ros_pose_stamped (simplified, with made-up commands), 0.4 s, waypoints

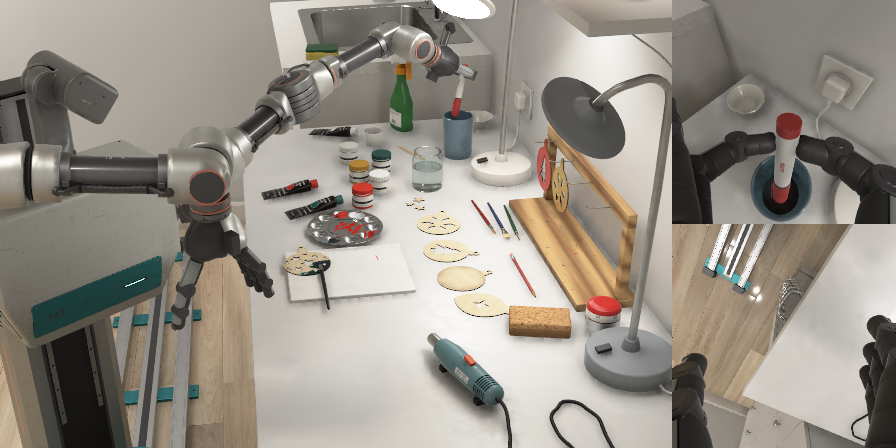R 484 29 234, 0 0 -100, 0 100 0, 126, tips 0 -75 145, 23 74 147, 0 74 147, -23 74 147. L -5 1132 217, -4 85 -53, 100 3 -4, 12, tips 0 17 128, 23 -89 140, 0 -12 132, -23 -89 140. Base. Camera 1518 -624 970, -68 58 -45, 66 75 -3
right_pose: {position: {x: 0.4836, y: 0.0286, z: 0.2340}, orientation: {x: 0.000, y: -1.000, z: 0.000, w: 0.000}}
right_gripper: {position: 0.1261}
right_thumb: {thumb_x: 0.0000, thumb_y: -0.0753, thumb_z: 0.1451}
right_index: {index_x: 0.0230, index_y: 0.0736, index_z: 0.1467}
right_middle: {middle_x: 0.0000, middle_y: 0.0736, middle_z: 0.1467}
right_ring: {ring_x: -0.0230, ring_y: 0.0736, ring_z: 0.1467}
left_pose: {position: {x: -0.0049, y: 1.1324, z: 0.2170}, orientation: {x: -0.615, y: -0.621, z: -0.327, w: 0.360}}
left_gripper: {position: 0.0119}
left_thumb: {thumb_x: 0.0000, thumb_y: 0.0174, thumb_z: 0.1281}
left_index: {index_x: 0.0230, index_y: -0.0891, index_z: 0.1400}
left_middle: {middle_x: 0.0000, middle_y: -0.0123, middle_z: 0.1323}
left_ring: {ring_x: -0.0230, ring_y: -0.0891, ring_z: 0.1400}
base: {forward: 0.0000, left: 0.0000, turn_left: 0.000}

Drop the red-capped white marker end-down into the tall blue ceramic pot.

right_pose: {position: {x: 0.4833, y: 0.0289, z: 0.2340}, orientation: {x: 0.000, y: -1.000, z: 0.000, w: 0.000}}
left_pose: {position: {x: -0.0053, y: 1.1370, z: 0.1481}, orientation: {x: -0.615, y: -0.622, z: -0.324, w: 0.360}}
left_gripper: {position: 0.0000}
left_thumb: {thumb_x: 0.0000, thumb_y: 0.0141, thumb_z: 0.1268}
left_index: {index_x: 0.0230, index_y: -0.0916, index_z: 0.1383}
left_middle: {middle_x: 0.0000, middle_y: -0.0053, middle_z: 0.1283}
left_ring: {ring_x: -0.0230, ring_y: -0.0916, ring_z: 0.1383}
